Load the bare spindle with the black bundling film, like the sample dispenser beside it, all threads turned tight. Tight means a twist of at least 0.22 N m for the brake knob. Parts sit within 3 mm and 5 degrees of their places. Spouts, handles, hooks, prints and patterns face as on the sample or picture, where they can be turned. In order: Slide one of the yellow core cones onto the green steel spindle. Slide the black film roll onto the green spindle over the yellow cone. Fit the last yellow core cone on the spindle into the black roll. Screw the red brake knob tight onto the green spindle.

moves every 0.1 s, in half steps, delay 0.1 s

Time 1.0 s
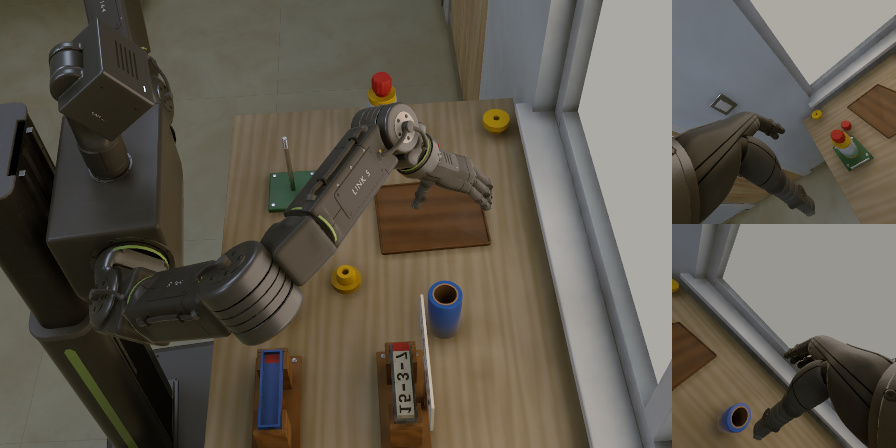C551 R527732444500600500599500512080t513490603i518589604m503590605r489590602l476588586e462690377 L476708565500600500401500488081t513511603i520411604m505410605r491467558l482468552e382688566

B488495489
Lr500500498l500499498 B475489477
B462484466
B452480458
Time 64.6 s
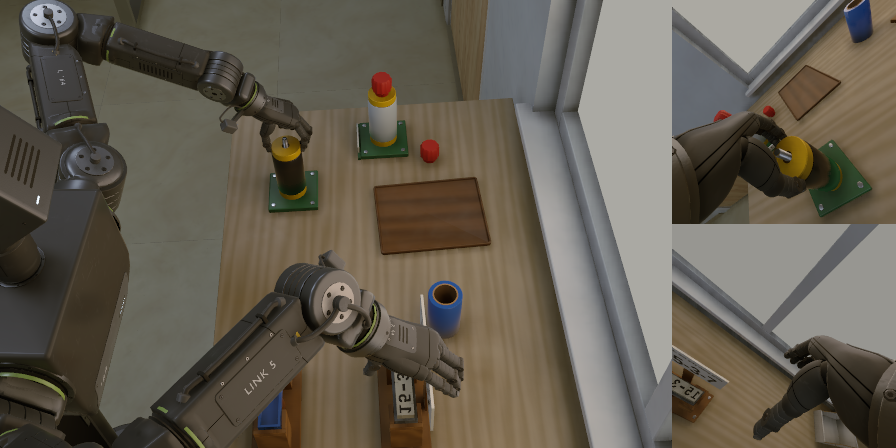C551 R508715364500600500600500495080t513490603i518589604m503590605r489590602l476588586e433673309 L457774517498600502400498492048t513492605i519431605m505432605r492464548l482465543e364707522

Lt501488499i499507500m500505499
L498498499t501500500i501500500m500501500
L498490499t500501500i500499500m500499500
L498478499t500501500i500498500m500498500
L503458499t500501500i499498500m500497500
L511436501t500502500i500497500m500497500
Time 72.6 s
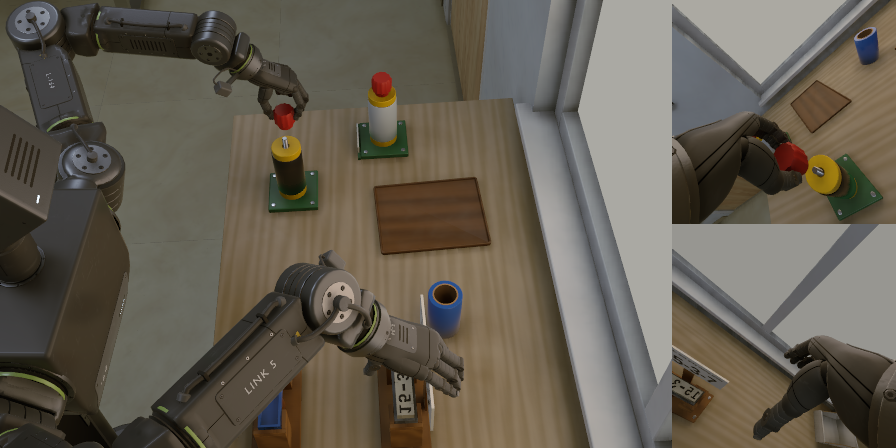C551 R508715364500600500600500495080t513490603i518589604m503590605r489590602l476588586e433673309 L458754518500600500400500492030t512484604i520441605m505441605r492464547l482465543e360707521

L492512494497500496500
L486526487496500494500
L484534486496500494500
L489532490
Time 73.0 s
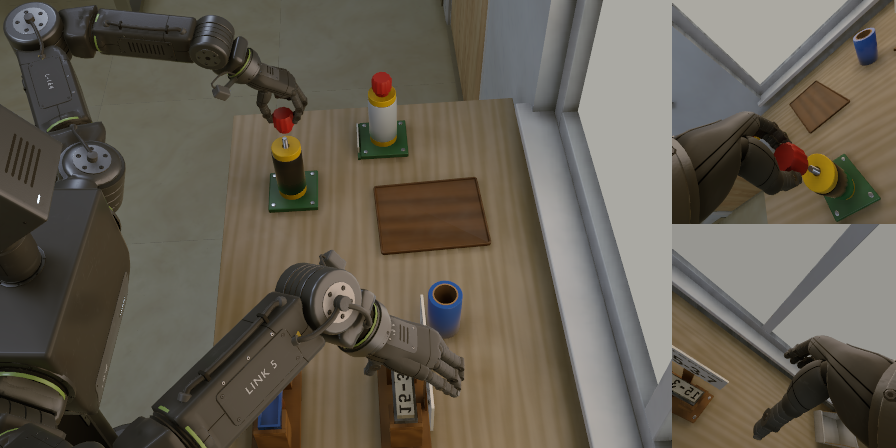C551 R508715364500600500600500495080t513490603i518589604m503590605r489590602l476588586e433673309 L457757517502600499400502492030t512484604i520441605m505441605r492464547l482465543e359707520

L494528495
L497526496
L497526496e501506503
L496526498e503510504
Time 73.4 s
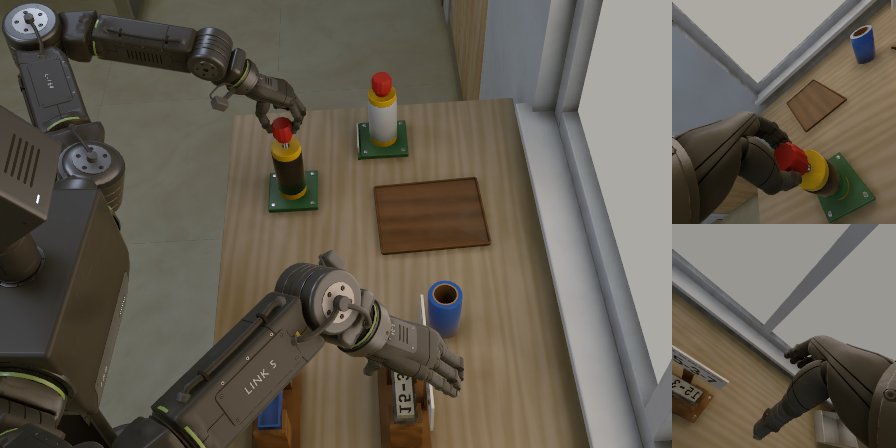C551 R508715364500600500600500495080t513490603i518589604m503590605r489590602l476588586e433673309 L457762516503600498400503492030t512484604i520441605m505441605r492464547l482465543e358707520

L496518498
hold
hold
hold
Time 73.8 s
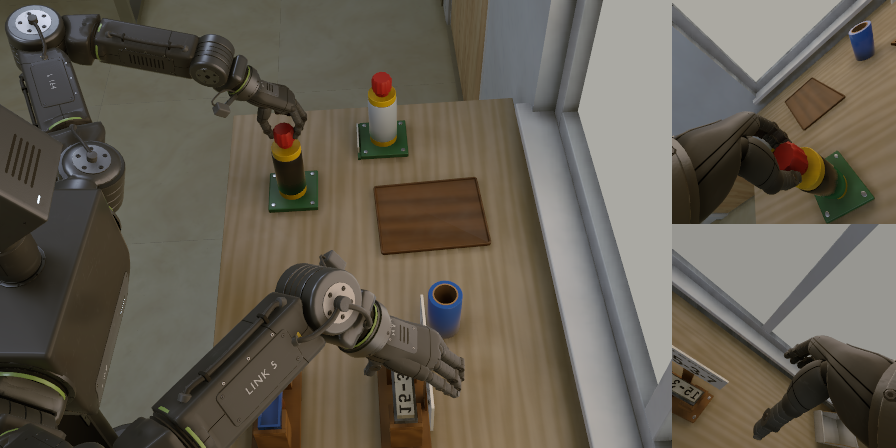C551 R508715364500600500600500495080t513490603i518589604m503590605r489590602l476588586e433673309 L457765516503600498400503492030t512483604i520440605m505441605r492464547l482465543e359708520

L497494501503500504500t503480495i498512497m500511496
L495486496504500506500t501493499i499504499m500504499
L486484478504500506500t500501500i500499500m500499500
L476486458i500499500m500499500
L458488452t500502500i500499500m500500499
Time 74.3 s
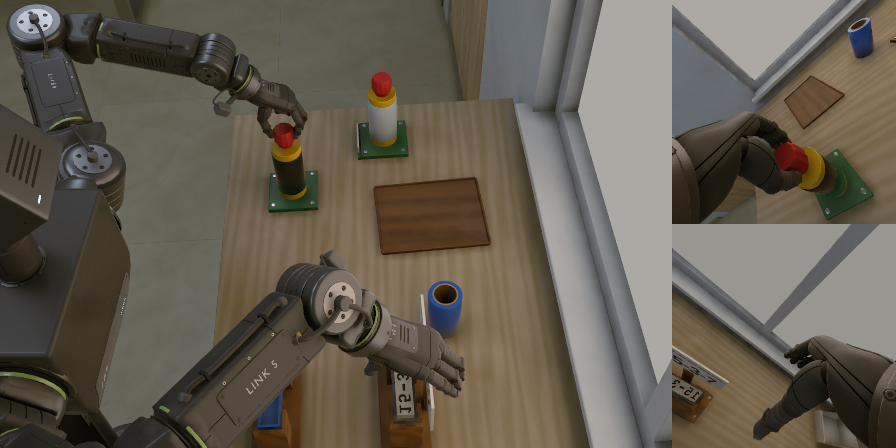C551 R509715364500600500600500495080t513490603i518589604m503590605r489590602l476588586e433673309 L457764516501600499400501492032t512483604i520439606m505438606r492464547l482465543e359708520

L446492459t500504500i500499500m500503499
L437494484t500506500i500495500m500505498r500501501l500501501
L436496510t500510500i500490500m500504498r500501504l500500502
L445496547m498505497r500501503l500501503
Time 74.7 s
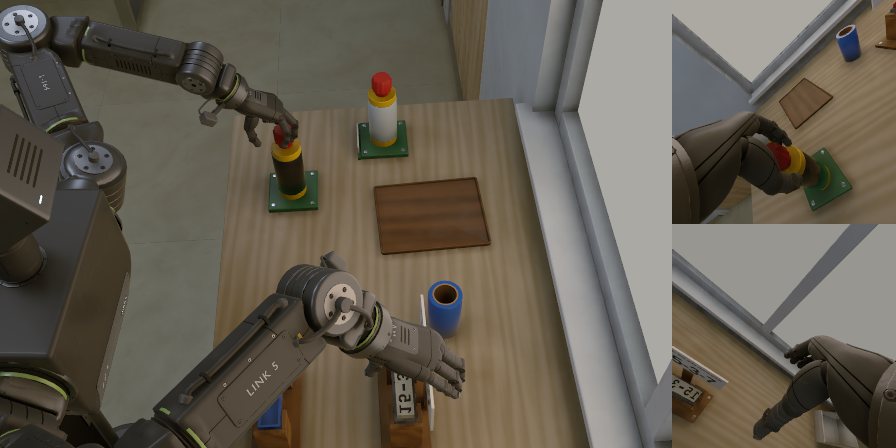C551 R509715364500600500600500495080t513490603i518589604m503590605r489590602l476588586e433673309 L450763509500600500400500493044t512487604i520437606m507424607r492464547l482465543e353706517

L463498575t501505500m496506497r500501506l501502505e469506481
L492498583m492507498
L523502579m491501499r500501504l500500502
L546506544m497498501r500500502l500500501
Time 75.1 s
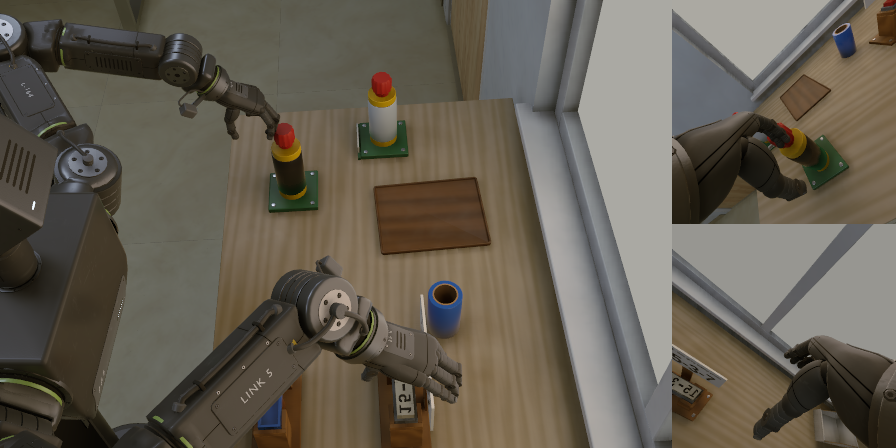C551 R507714362500600501600500495080t513490603i518589604m503590605r489590602l476588586e433673309 L443762516501600500400501494051t512494604i521430606m507432603r492466553l482467548e347706513

L552504511i499492499m500497501l500500501
L548500474i500491499m501497501
L535498448i501491499m501498501
L516498432i502494500l500500501
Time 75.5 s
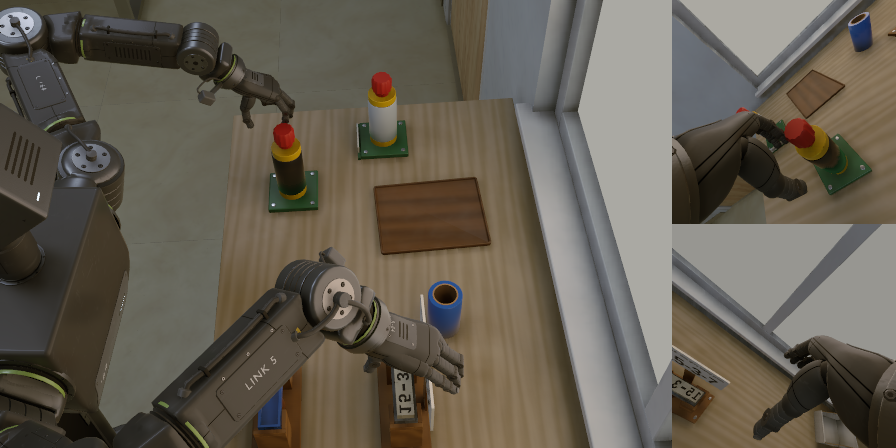C551 R508715365500600500600500495080t513490603i518589604m503590605r489590602l476588586e433673309 L450763522500600499400500492052t513494604i518430605m504429604r492466555l482467549e353706517

L495498429i502499500
L474498442i502502500
L460498459i501504500
L448498484500500500500i500504501m502510500e454496472
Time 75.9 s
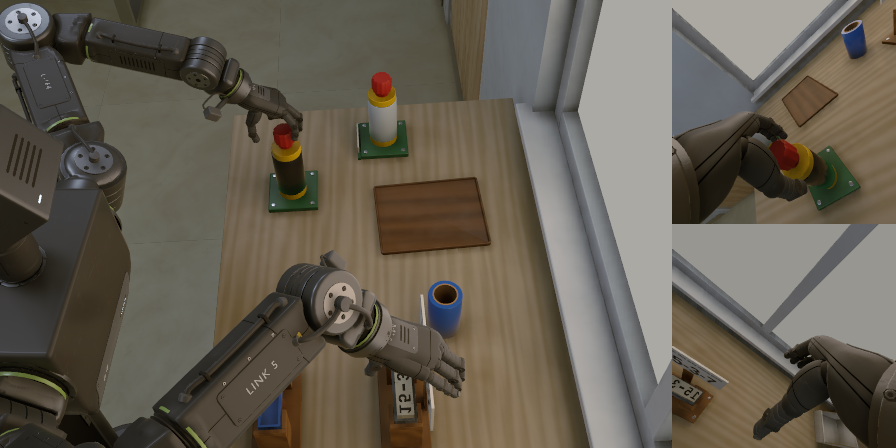C551 R509715364500600500600500495080t513490603i518589604m503590605r489590602l476588586e433673309 L452763512500600500400500492060t513494604i520423605m504420605r492466555l482467550e355705518

L444498511m500514500
L455500545m498516499
L471500572i500501500m496516499
L499502581m494512499
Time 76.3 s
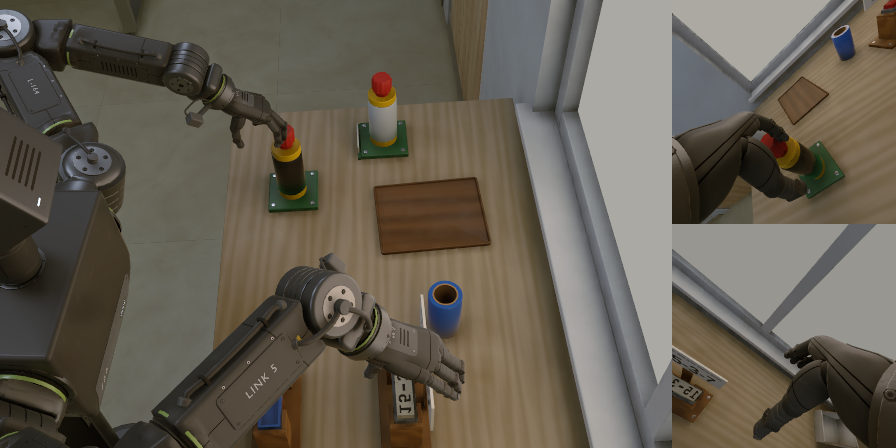C551 R508715363500600500600500495080t513490603i518589604m503590605r489590602l476588586e433673309 L445763510500600500400500493055t513494604i520428606m512424605r492466555l482467550e348705513

L526506567
L544506538i499495500m498497501
L551504508i500491500m499493501
L549502476i501490500m500492501
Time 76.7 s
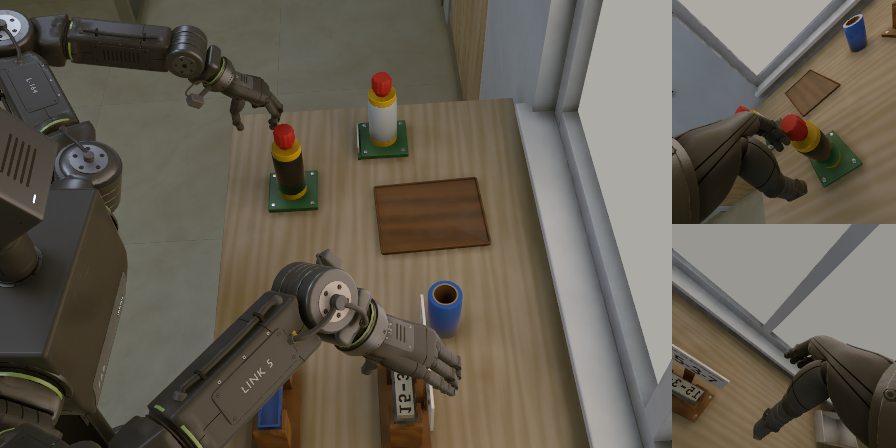C551 R508714365500600500600500495080t513490603i518589604m503590605r489590602l476588586e433673309 L446763522501600500400501492047t513494604i519435605m505435604r492466555l482467550e350705515

L537498449i501491499
L518498433i502494499e519502511
L496498428
L474498442i502502500
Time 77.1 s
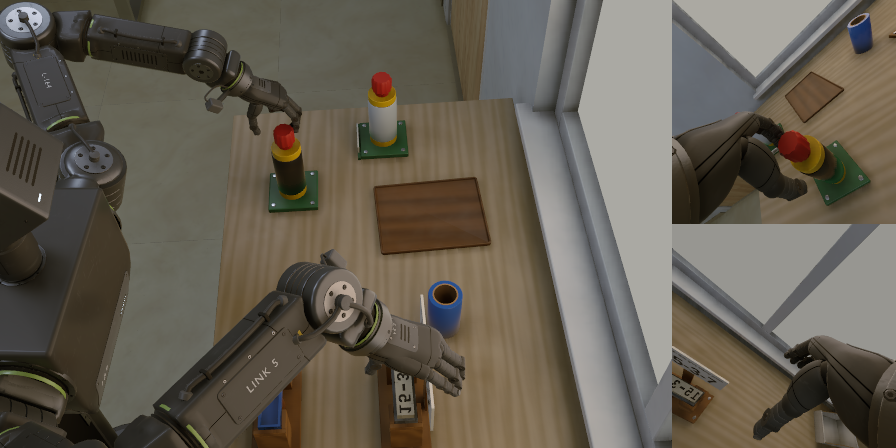C551 R509715364500600500600500495080t513490603i518589604m503590605r489590602l476588586e433673309 L453764517500600500400500491057t513494604i519422605m505427606r492466555l482467550e356705518

L459498461i501504500m501505499
L449498487i500504501m501509499
L446498512m499513499
L455498545m497516499
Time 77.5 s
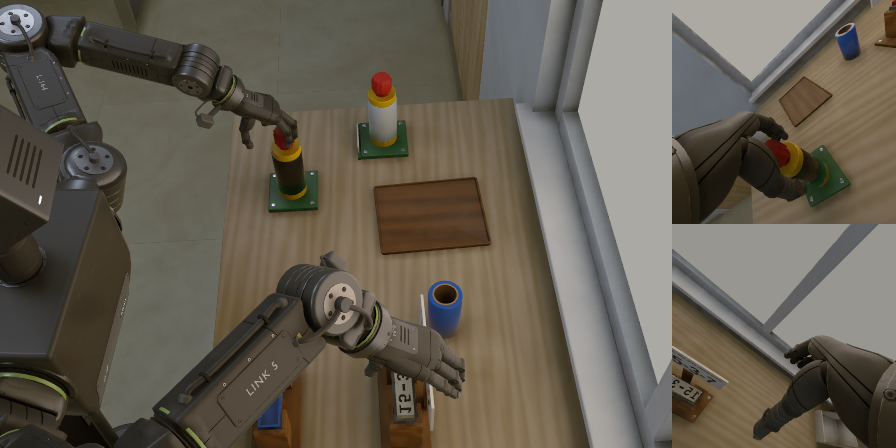C551 R509715364500600500600500495080t513490603i518589604m503590605r489590602l476588586e433673309 L449764509500600500400500492060t513494604i520426605m508417605r492466555l482467550e352704516

L471500572i500501500m496516499
L497500582m493513499
L524506571
L545506541m497498501
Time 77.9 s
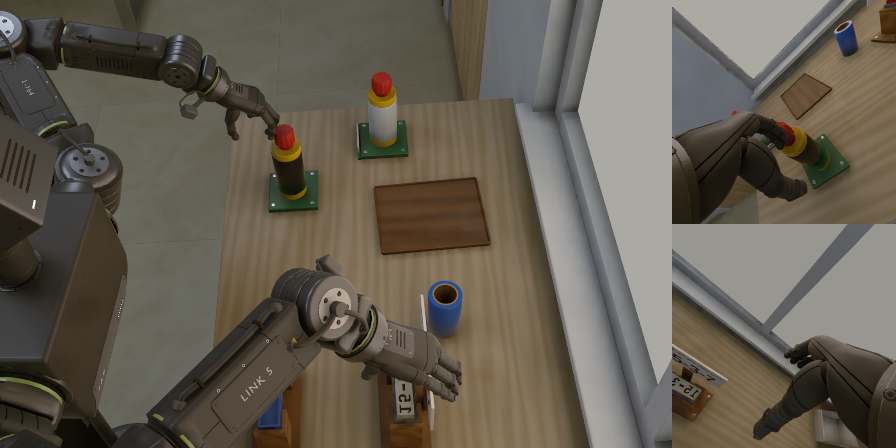C551 R507714363500600500600500495080t513490603i518589604m503590605r489590602l476588586e433673309 L443763516501600500400501493049t513494604i521432605m507435604r492466555l482467550e347704513

L552504511i499492500m500493501e549512532
L549502476i500490500
L541500455i501490500m501495501
L534506456
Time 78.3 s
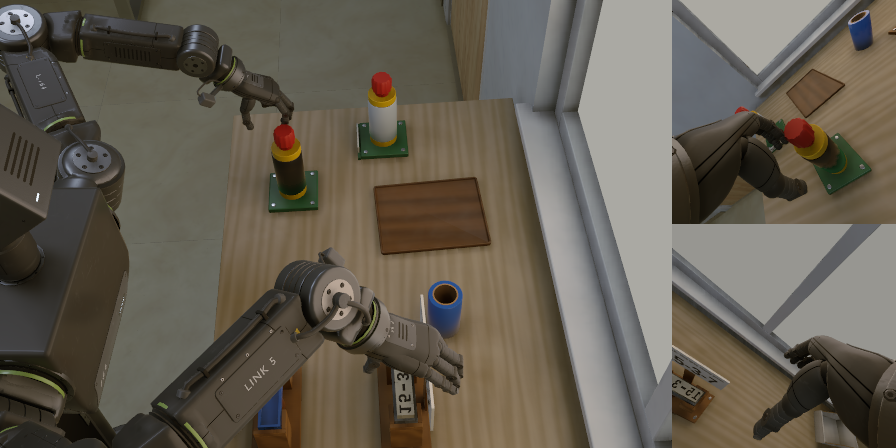C551 R508715365500600500600500495080t513490603i518589604m503590605r489590602l476588586e433673309 L450764522500600500400500491052t513494604i518430605m505430605r492466555l482467550e354705517

L531512471
Li501502500
L512508497i501504500
Li500504500
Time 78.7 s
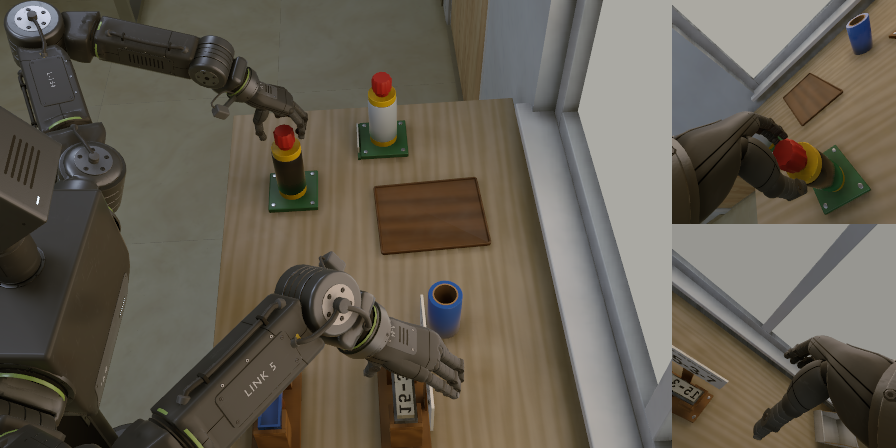C551 R508715364500600500600500495080t513490603i518589604m503590605r489590602l476588586e433673309 L456766516500600500400500492056t513494604i520423605m505428606r492466555l482467550e360706520

hold
hold
L491488496
L484480492
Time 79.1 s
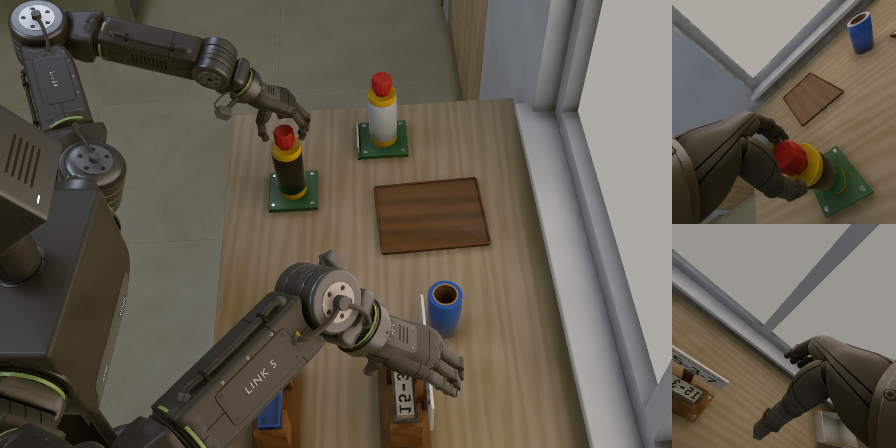C551 R508715364500600500600500495080t513490603i518589604m503590605r489590602l476588586e433673309 L456766516500600500400500492054t513494604i520427605m505428606r492466555l482467550e360706520

L476480476
L469484457
L462492454
L456496462
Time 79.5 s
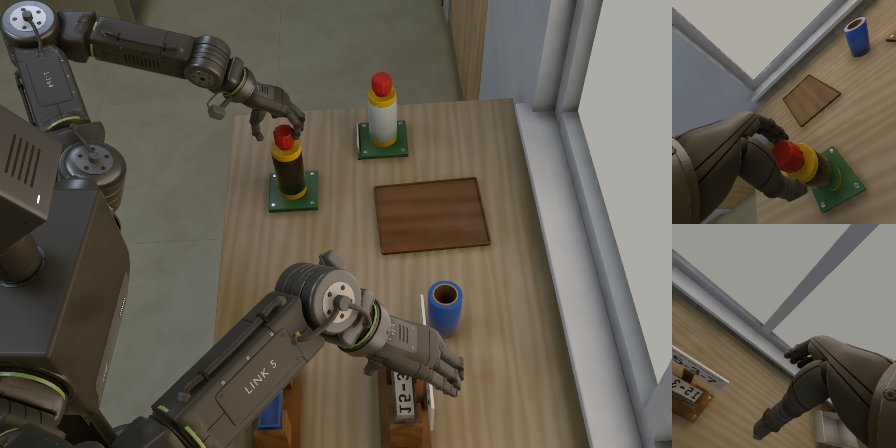C551 R508715364500600500600500495080t513490603i518589604m503590605r489590602l476588586e433673309 L454764514500600500400500492056t513494604i520427605m505425606r492466555l482467550e357705519

L449498483m501507499
L442498506m500511499e452494466
L438500537m498513498e446498464
L443502566m497513498e454504467
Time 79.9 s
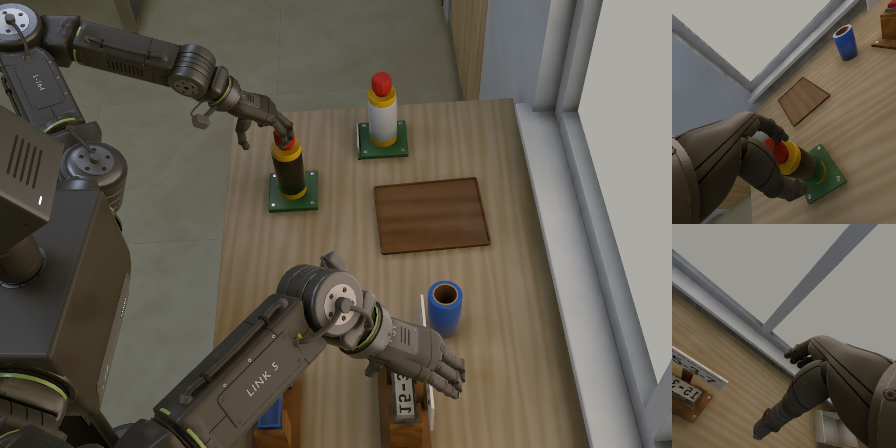C551 R509715364500600500600500495080t513490603i518589604m503590605r489590602l476588586e433673309 L447764509500600500400500493058t513494604i520427605m509420606r492466555l482467550e351703514

L476502588m495509499
L519506591m497502500
L559502563m499497501
L579500524m500495501
